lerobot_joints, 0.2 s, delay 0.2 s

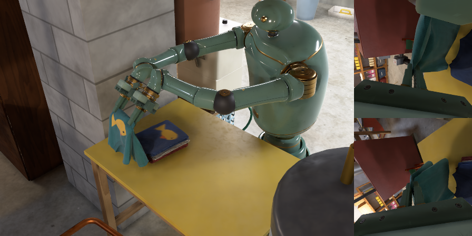R joints 96 3 -73 43 -136 60 97, 796 -12 218, 65 30 -69, -67 -20 -72, 7. L joints 100 9 -84 63 70 -101 15, 747 109 225, 65 30 -70, -67 -20 -71, 6. Torso joints 217. Base. Camera 830 1339 1098, -17 -80 -58, -97 23 -3
{"right_j1.pos": 96.2, "right_j2.pos": 3.1, "right_j3.pos": -72.6, "right_j4.pos": 43.4, "right_j5.pos": -136.2, "right_j6.pos": 59.9, "right_j7.pos": 96.6, "right_grip.pos": 6, "left_j1.pos": 100.0, "left_j2.pos": 8.7, "left_j3.pos": -83.8, "left_j4.pos": 62.8, "left_j5.pos": 70.4, "left_j6.pos": -101.3, "left_j7.pos": 15.5, "left_grip.pos": 6, "t1.pos": 216.8, "forward.pos": 0.0, "left.pos": 0.0, "turn_left.pos": 0.0}

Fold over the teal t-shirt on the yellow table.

{"right_j1.pos": 96.2, "right_j2.pos": 3.3, "right_j3.pos": -72.6, "right_j4.pos": 43.7, "right_j5.pos": -136.2, "right_j6.pos": 59.9, "right_j7.pos": 96.6, "right_grip.pos": 4, "left_j1.pos": 100.0, "left_j2.pos": 8.5, "left_j3.pos": -83.9, "left_j4.pos": 62.4, "left_j5.pos": 70.4, "left_j6.pos": -101.4, "left_j7.pos": 15.5, "left_grip.pos": 4, "t1.pos": 216.9, "forward.pos": 0.1, "left.pos": 0.1, "turn_left.pos": 0.0}
